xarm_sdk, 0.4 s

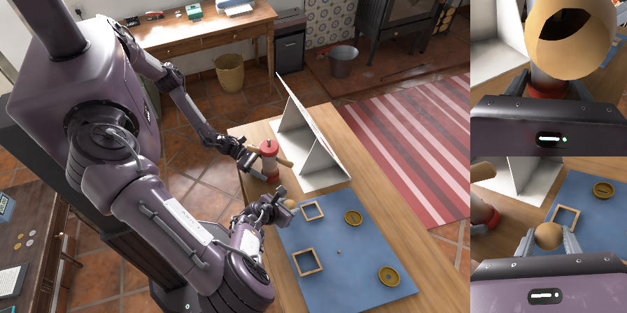R 450 -169 868, 68 30 -67, 41 -91 0, 46. L 457 33 811, 60 -76 -24, -79 -62 0, 70. Base. Camera 237 -579 1703, 10 63 -77, 94 -30 -13
right.set_servo_cartesian([449.9, -168.9, 868.0, 179.6, -47.9, 24.4])
right.set_gripper_position(354)
left.set_servo_cartesian([457.0, 33.3, 810.8, -179.3, -76.2, -52.5])
left.set_gripper_position(539)
base.move(0.0, 0.0, 0.0)

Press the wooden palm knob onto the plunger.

right.set_servo_cartesian([458.4, -135.0, 957.1, 180.1, -48.2, 32.1])
right.set_gripper_position(278)
left.set_servo_cartesian([456.9, 32.8, 809.5, -179.0, -75.9, -52.8])
left.set_gripper_position(462)
base.move(0.1, 0.1, 0.0)
